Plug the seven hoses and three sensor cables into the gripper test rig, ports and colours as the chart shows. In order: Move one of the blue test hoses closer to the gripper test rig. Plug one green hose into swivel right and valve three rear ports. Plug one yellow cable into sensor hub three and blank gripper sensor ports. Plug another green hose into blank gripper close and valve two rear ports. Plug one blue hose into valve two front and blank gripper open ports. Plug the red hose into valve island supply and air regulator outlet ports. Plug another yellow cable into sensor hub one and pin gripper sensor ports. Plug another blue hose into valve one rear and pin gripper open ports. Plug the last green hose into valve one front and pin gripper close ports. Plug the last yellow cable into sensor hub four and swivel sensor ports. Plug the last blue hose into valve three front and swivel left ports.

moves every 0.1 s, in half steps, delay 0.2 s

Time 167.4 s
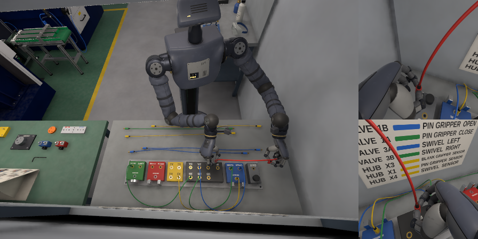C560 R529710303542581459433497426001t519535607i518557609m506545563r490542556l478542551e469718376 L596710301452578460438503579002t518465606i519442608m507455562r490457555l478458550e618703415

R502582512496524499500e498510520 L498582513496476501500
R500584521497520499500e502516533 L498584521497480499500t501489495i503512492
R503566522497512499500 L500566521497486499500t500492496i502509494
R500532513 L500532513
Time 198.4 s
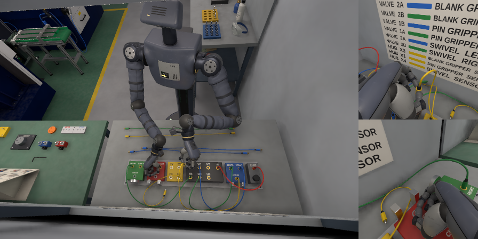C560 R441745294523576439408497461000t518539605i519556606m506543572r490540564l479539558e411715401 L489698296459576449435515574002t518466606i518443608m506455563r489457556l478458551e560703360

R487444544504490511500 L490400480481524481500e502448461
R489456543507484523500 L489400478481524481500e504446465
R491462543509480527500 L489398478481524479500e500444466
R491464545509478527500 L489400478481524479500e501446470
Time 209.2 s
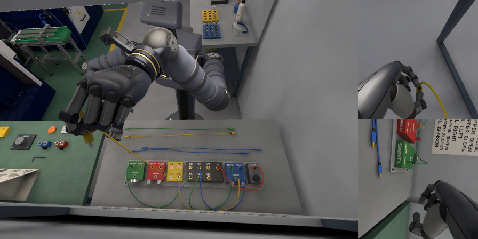C560 R376723347436564458555500416010t518529607i517566608m506543574r490540566l479539560e342670445 L458553274454550426504584554002t519467607i520444608m506455563r490457556l478458551e523617337

hold
hold
hold
hold
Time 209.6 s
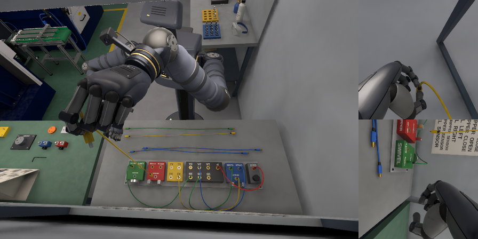C560 R376723347436564458555500416010t518529607i517566608m506543574r490540566l479539560e342670445 L458553274454550426504584554002t519467607i520444608m506455563r490457556l478458551e523617337

hold
hold
hold
hold
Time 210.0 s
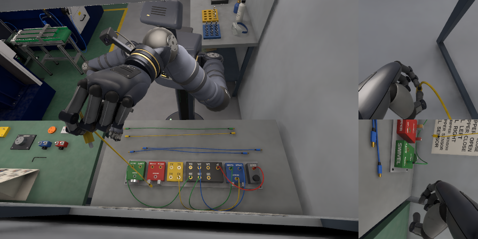C560 R376723347436564458555500416010t518529607i517566608m506543574r490540566l479539560e342670445 L458553274454550426504584554002t519467607i520444608m506455563r490457556l478458551e523617337

hold
hold
hold
Lt502491496i501509494
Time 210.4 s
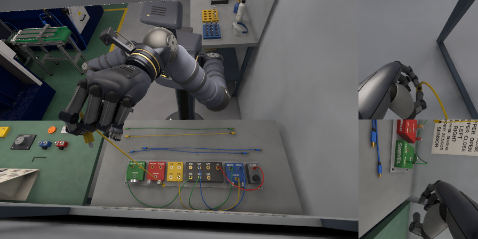C560 R376723347436564458555500416010t518529607i517566608m506543574r490540566l479539560e342670445 L458553274454550426504584554002t519467607i520444608m506455563r490457556l478458551e523617337

hold
hold
hold
hold
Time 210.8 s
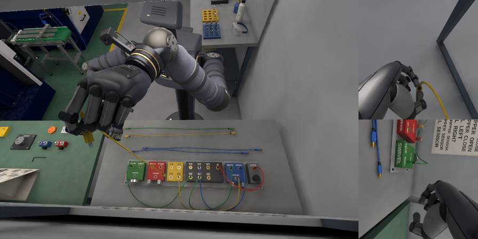C560 R376723347436564458555500416010t518529607i517566608m506543574r490540566l479539560e342670445 L458553274454550426504584554002t519467607i520444608m506455563r490457556l478458551e523617337

hold
hold
hold
hold
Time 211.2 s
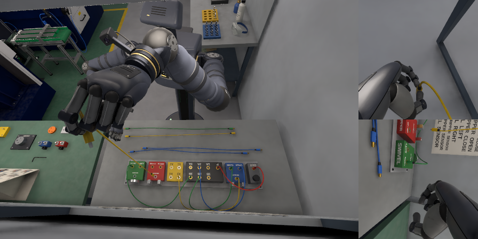C560 R376723347436564458555500416010t518529607i517566608m506543574r490540566l479539560e342670445 L458553274454550426504584554002t519467607i520444608m506455563r490457556l478458551e523617337

hold
hold
hold
hold
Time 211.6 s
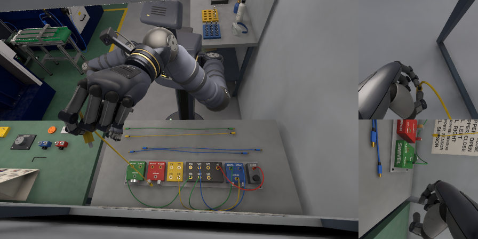C560 R376723347436564458555500416010t518529607i517566608m506543574r490540566l479539560e342670445 L458553274454550426504584554002t519467607i520444608m506455563r490457556l478458551e523617337

hold
hold
hold
hold
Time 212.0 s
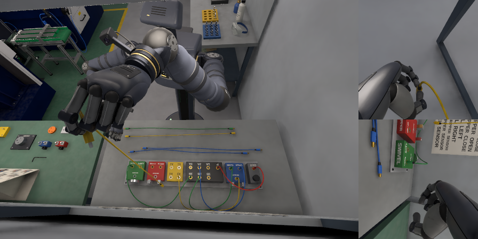C560 R376723347436564458555500416010t518529607i517566608m506543574r490540566l479539560e342670445 L458553274454550426504584554002t519467607i520444608m506455563r490457556l478458551e523617337

hold
hold
hold
hold
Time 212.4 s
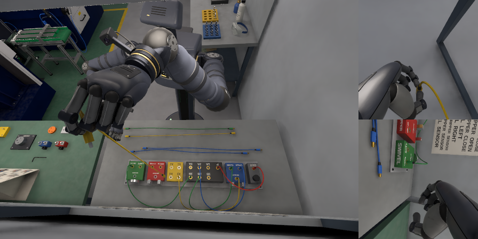C560 R376723347436564458555500416010t518529607i517566608m506543574r490540566l479539560e342670445 L458553274454550426504584554002t519467607i520444608m506455563r490457556l478458551e523617337

hold
hold
hold
hold
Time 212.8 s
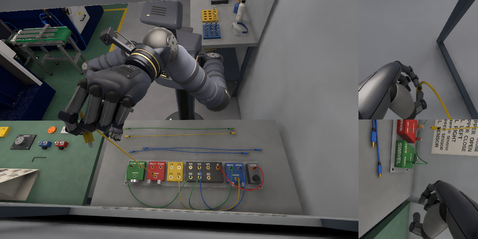C560 R376723347436564458555500416010t518529607i517566608m506543574r490540566l479539560e342670445 L458553274454550426504584554002t519467607i520444608m506455563r490457556l478458551e523617337

hold
hold
hold
hold
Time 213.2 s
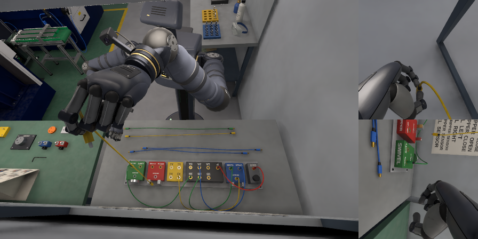C560 R376723347436564458555500416010t518529607i517566608m506543574r490540566l479539560e342670445 L458553274454550426504584554002t519467607i520444608m506455563r490457556l478458551e523617337

hold
hold
hold
hold
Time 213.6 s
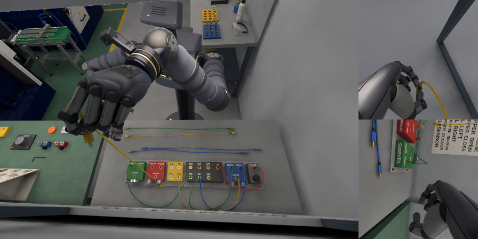C560 R376723347436564458555500416010t518529607i517566608m506543574r490540566l479539560e342670445 L458553274454550426504584554002t519467607i520444608m506455563r490457556l478458551e523617337

hold
hold
hold
hold
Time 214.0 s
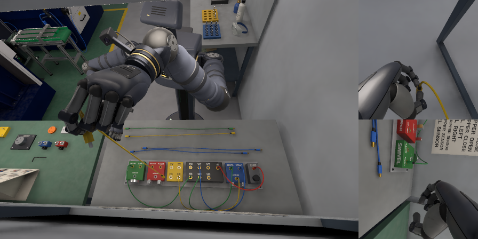C560 R376723347436564458555500416010t518529607i517566608m506543574r490540566l479539560e342670445 L458553274454550426504584554002t519467607i520444608m506455563r490457556l478458551e523617337

hold
hold
hold
hold
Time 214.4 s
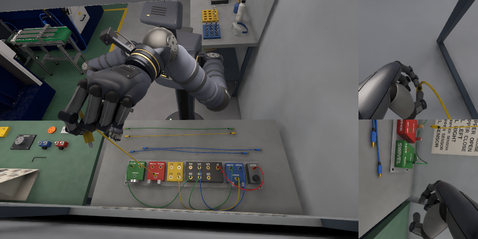C560 R376723347436564458555500416010t518529607i517566608m506543574r490540566l479539560e342670445 L458553274454550426504584554002t519467607i520444608m506455563r490457556l478458551e523617337

hold
hold
hold
hold
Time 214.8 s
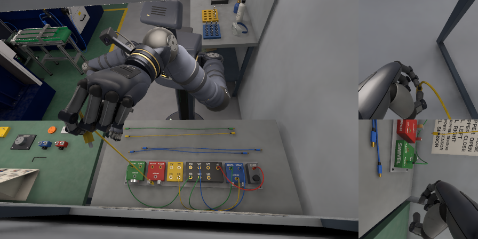C560 R376723347436564458555500416010t518529607i517566608m506543574r490540566l479539560e342670445 L458553274454550426504584554002t519467607i520444608m506455563r490457556l478458551e523617337

hold
hold
hold
hold
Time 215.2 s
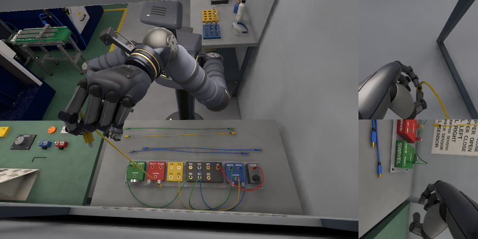C560 R376723347436564458555500416010t518529607i517566608m506543574r490540566l479539560e342670445 L458553274454550426504584554002t519467607i520444608m506455563r490457556l478458551e523617337

hold
hold
hold
hold
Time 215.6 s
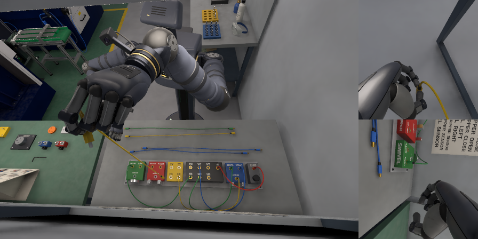C560 R376723347436564458555500416010t518529607i517566608m506543574r490540566l479539560e342670445 L458553274454550426504584554002t519467607i520444608m506455563r490457556l478458551e523617337

hold
hold
hold
L488496529502510493500
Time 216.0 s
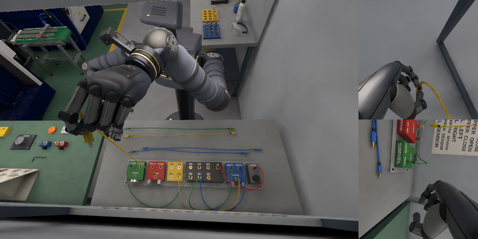C560 R376723347436564458555500416010t518529607i517566608m506543574r490540566l479539560e342670445 L458553274454550426504584554002t519467607i520444608m506455563r490457556l478458551e523617337

L475494560503518484500
L471492572503522482500t501490495
L471494572505522482500t502488493i501511493
L470494570505522484500t502486492i501513491
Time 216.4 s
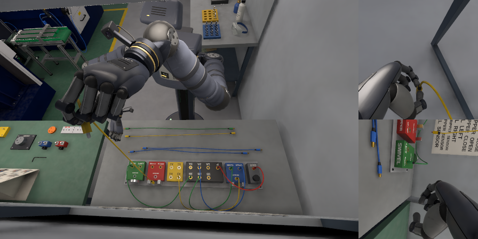C560 R376723347436564458555500416010t518529607i517566608m506543574r490540566l479539560e342670445 L456553278452552429509583555002t519467607i520444608m506455563r490457556l478458551e523616337

L471494568505522484500t502484491i501515490
L471494566505522482500t502482490i501517488
L471494568503522482500t502480488i502518487e490472516
L470498570503522484500t502484491i502514490r500499500
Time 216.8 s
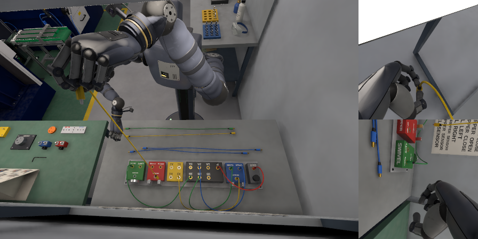C560 R376723347436564458555500416010t518529607i517566608m506543574r490540566l479539560e342670445 L448552296449562440532578554002t519466606i521444608m506455563r490457556l478458551e520611340

L471506568504522486500t502487493i503512493m500500499
L466514578501524491500t501490495i502509495
L460522591499522496500t501488493i502511493
L459540589499520498500t501489494i502510494e508528485
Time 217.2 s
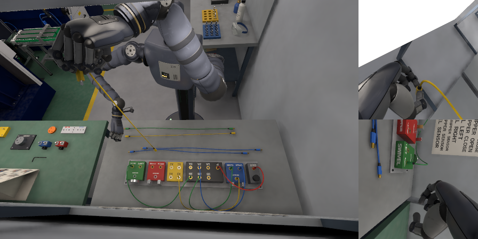C560 R377723347436564458555500416010t518529607i517566608m506543574r490540566l479539560e342670445 L443553308449570450548572551002t519466607i519443608m506455563r490457556l478458551e517607342

L472548570500520500500t501488493i502511493e525522486
L482556550503520501500t501486492i503513492m500500501e520526485
L480556544503520501500t501484491i503514491
L481550538502514499500t501482489i504516489
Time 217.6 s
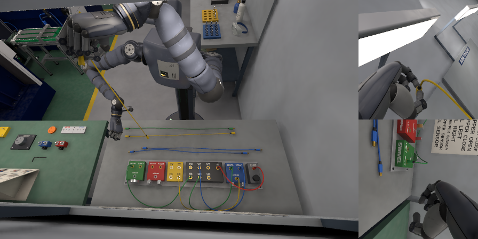C560 R375723348436564458554499416010t518529607i517566608m506543574r490540566l479539560e342670446 L434560327443570458557571541002t520466607i518443608m506455562r490456556l478458551e519611340

L481540533501510497500t501483490i503515490
R497500505500500500500 L490528522t501485491i503514491
L499520511500502500500t500489494i502510494m500500499r500500499l500500499
L506520498t500491496i501508495
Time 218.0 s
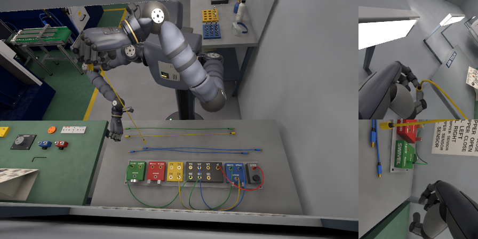C560 R376723347436564458555500416010t518529607i517566608m506543574r490540566l479539560e342670445 L429572336438571466562571534002t520466607i518443608m506455563r490456556l478458551e519618337

L505520496t500491495
L502520499
L501518504500502500500
L503518503
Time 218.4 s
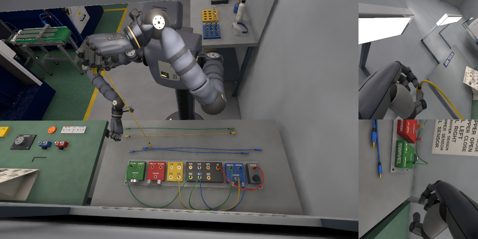C560 R376723347436564458555500416010t518529607i517566608m506543574r490540566l479539560e342670445 L430577337438571467562571534002t519466607i518443608m506455562r490457555l478458550e520622335

L506518500
L508518499
L510518499
L516524499
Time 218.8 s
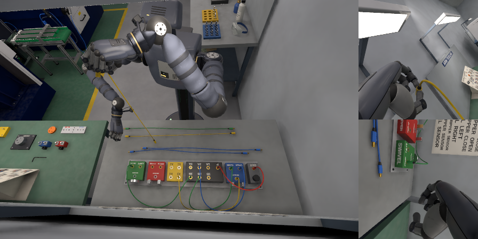C560 R376723347436564458555500416010t518529607i517566608m506543574r490540566l479539560e342670445 L430581338437571467563571533002t519466607i518443608m506455562r490457555l478458550e522625334

L525528500
L536532501
L544532501
L548532499
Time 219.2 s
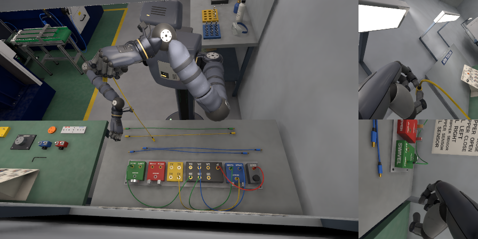C560 R376723347436564458555500416010t518529607i517566608m506543574r490540566l479539560e342670445 L434587338437571467562571533002t519466607i518443608m506455562r490457555l478458550e526630333

L546534500t500491496m500500501r500500501l501500501
L546532500501500497500t499490495i502510494
L546532500503500497500
L552536500505500496500t500488494i503511493
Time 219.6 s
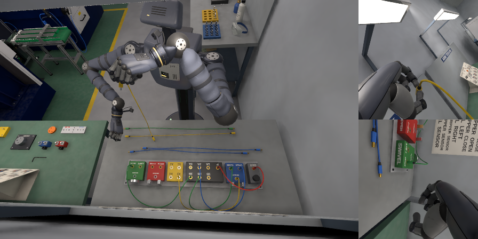C560 R376723347436564458555500416010t518529607i517566608m506543574r490540566l479539560e342670445 L444594338437570467562571533002t519466607i518443608m506455562r490457555l478458550e535637331

L558542498510502493500t500491496i502509495
L564544496513504488500t500490495i500510494
L568546495517504486500t502489494i496511493
L570548495519504486500t503487493i501514491
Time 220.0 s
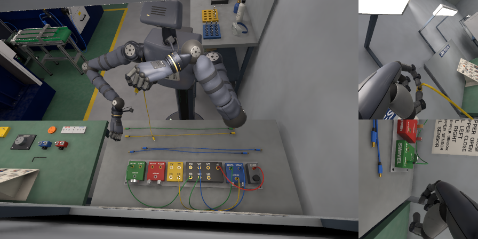C560 R376723347436564458555500416010t518529607i517566608m506543574r490540566l479539560e342670445 L455602338439574470565568536001t517466606i525444608m506455563r490457556l478458551e545645332

L570548495518504484500t503484491i503515489
L567550493516506484500t503483490i501517488
L564554490511508488500t503481488i503518486
L563562482504508492500i504518487
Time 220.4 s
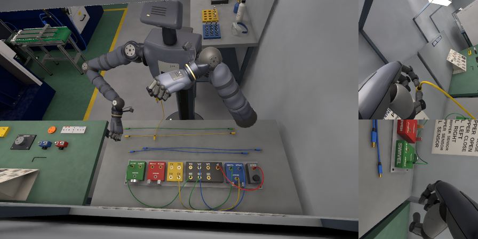C560 R376723347436564458555500416010t518529607i517566608m506543574r490540566l479539560e342670445 L471613337447583482572555542002t518466607i519443609m506455563r490457556l478458551e559652336

L562568476498510494500
L559570475494514495500t502482489i504517488
L557570475493514498500t501487492i502513491m500500499r500500499l500500499
L557572474493514498500t501491495i502509494
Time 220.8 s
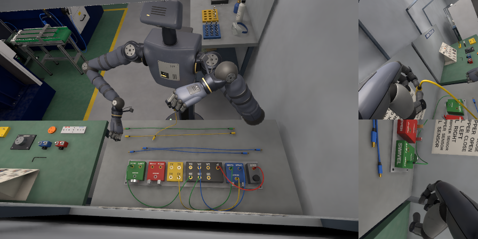C560 R376723347436564458555500416010t518529607i517566608m506543574r490540566l479539560e342670445 L485627333451587488578549539002t519466607i519443608m506455563r490457556l478458551e573664345

L557572474492514496500t500491495
L559572473493512498500t501489494i500511493
L559572475495508497500t501487493i502512492m500500501l500500501
L560572477501500497500t501485492i503514491
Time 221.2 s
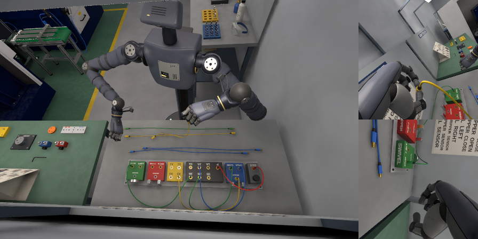C560 R376723347436564458555500416010t518529607i517566608m506543574r490540566l479539560e342670445 L498643328451586489582550527002t519466606i519443608m506455562r490457555l478458550e583678359

L560570479506492498500t501483490i503516489
L562568482508486499500t502481489i504517488l501500500
L563568482511482501500t502481488i504518487
L563568482511480503500
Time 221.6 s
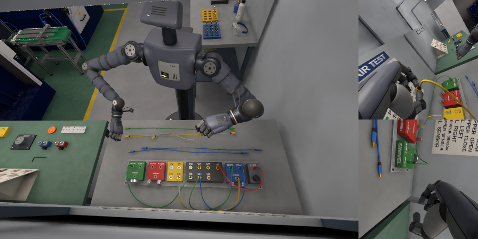C560 R376723347436564458555500416010t518529607i517566608m506543574r490540566l479539560e342670445 L512659322451586489582550526002t519466607i519443608m506455563r490457555l477458551e586690372

L563570482511480501500
L565570481511480501500
L560564483511482501500
L535538491508488499500
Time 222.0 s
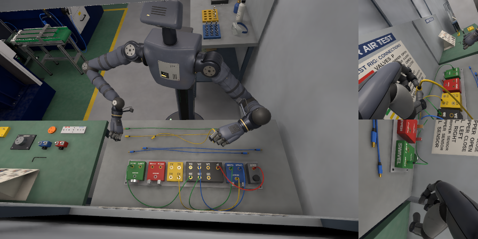C560 R376723347436564458555500416010t518529607i517566608m506543574r490540566l479539560e342670445 L526675318451586488576549542002t519466607i518443608m506455563r490457555l478458550e586700385

L510512499
L500500500t501482489i504517488
Lt500487493i503513492m500500499
Lt500491496i502509495
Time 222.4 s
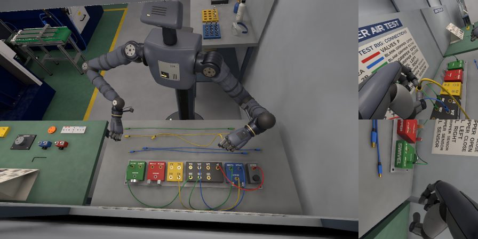C560 R376723347436564458555500416010t518529607i517566608m506543574r490540566l479539560e342670445 L535684316451586489572547551002t519466607i518443608m506455563r490457555l478458550e585704391

hold
L513516496503494501500t500491495
L540544487507486502500
L560564483509482503500
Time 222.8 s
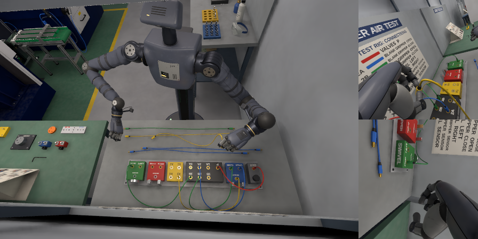C560 R376723347436564458555500416010t518529607i517566608m506543574r490540566l479539560e342670445 L535683316451587489572547551002t519466607i519443608m506455562r490457555l478458550e585704391

L565570481511480503500
L550554486509484501500m500500501
L523524495t501489494i502511493
Lt501490495i502510494
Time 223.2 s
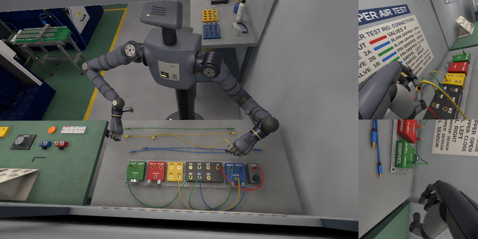C560 R376723347436564458555500416010t518529607i517566608m506543574r490540566l479539560e342670445 L546696313451586489564545563002t518466606i519443608m506455562r490457555l478458550e583708397

Lt501492496i500509494
hold
L500500500
hold
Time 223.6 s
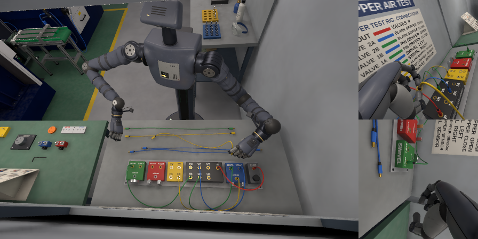C560 R376723347436564458555500416010t518529607i517566608m506543574r490540566l479539560e342670445 L549699312451586488562544566001t518466606i523444608m506455563r490457555l478458550e583708399

hold
hold
hold
hold
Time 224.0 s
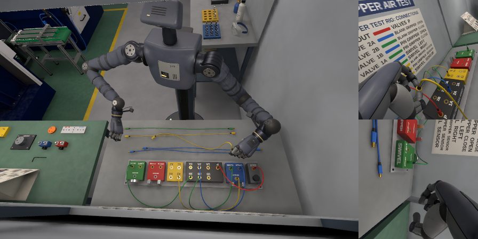C560 R376723347436564458555500416010t518529607i517566608m506543574r490540566l479539560e342670445 L549699312451586488562544566002t518466607i518443608m506455563r490457555l478458550e583708399

R537512509500498500500
R575524518500494500500
R589528522500494500500
R589528522500494500500e524550463
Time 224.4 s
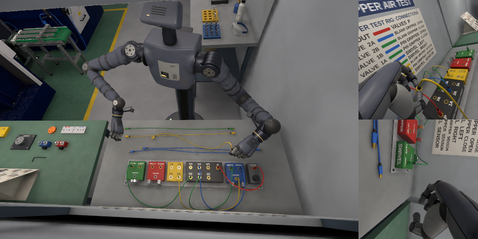C560 R379724348436564458555500417010t518529607i517566608m506543574r490540566l479539560e343672444 L549699312451587488562544566002t518466607i518443608m506455563r490457555l478458550e583708399

R589530522500494500500e527552460
R586530521500494500500
R586530521500494500500
R584530521500494500500
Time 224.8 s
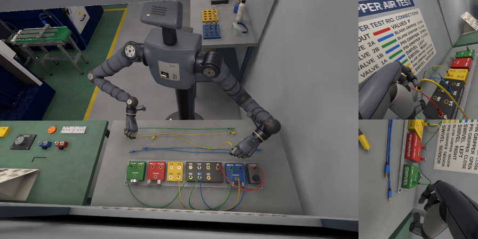C560 R399730353438564455559500419010t518529607i517566608m506543574r490540566l479539560e348683436 L549699312451587488562544566002t518466607i518443608m506455563r490457555l478458550e583708399

R584536521500494500500
R583542522500494500500e550556473
R574554521502494499500
R559558515502494499500
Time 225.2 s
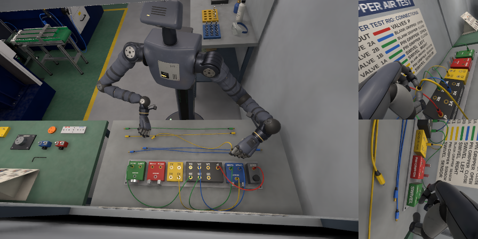C560 R418737357440564452563500422010t518529607i517566608m506543574r490540566l479539560e358697430 L549699312451587488562544566002t518466607i518443608m506455563r490457555l478458550e583708399

R534538508
R509512503
R501502502
hold
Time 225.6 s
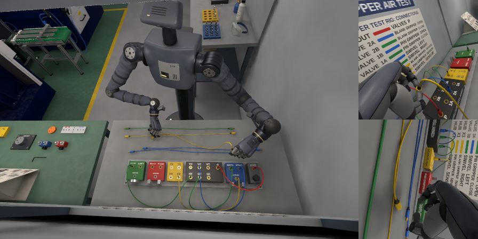C560 R431748360442565450565500424010t518529607i517566608m506543574r490540566l479539560e367706427 L549699312451587488562544566002t518466607i518443608m506455563r490457555l478458550e583708399

R497504499
R494522495498502501500
R491540490498504501500
R493544490
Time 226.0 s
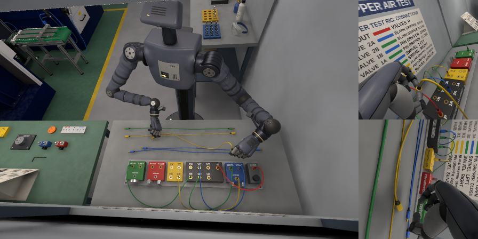C560 R431748361442565450566500425010t518529607i517566608m506543574r490540566l479539560e367706427 L549699312451587488562544566002t518466607i518443608m506455563r490457555l478458550e583708399

R493540492500502500500e506504498
R497532497
R499522498
R501512502 L500500500
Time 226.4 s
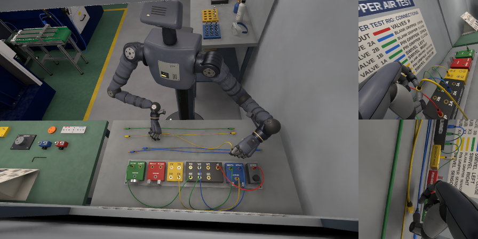C560 R429757359441564451564500423010t518529607i517566608m506543574r490540566l479539560e369708428 L549699312451586488562544566002t518466607i518443608m506455563r490457555l478458550e583708399

R501506502
R502502506i500499500
R505500509
R507500510
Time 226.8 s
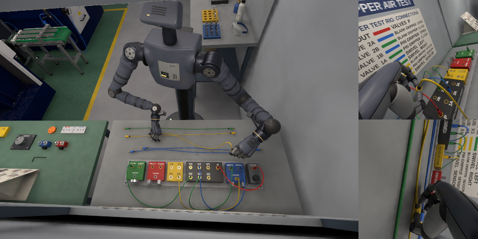C560 R429761358441564451564500423010t517529607i517566608m506543574r490540566l479539560e369708428 L549699312451586488562544566002t518466607i518443608m506455563r490457555l478458550e583708399

R507502508
Ri500499500
R501500502
Rt501503500i500496500
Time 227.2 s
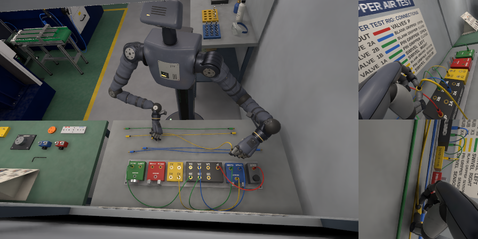C560 R430761360441564451564500423010t517529607i517566608m506543574r490540566l479539560e370709429 L549699312451586488562544566002t518466607i518443608m506455563r490457555l478458550e583708399

Rt501504500i501495500
Ri501495500
Rt501503500i501495500
Ri500495500
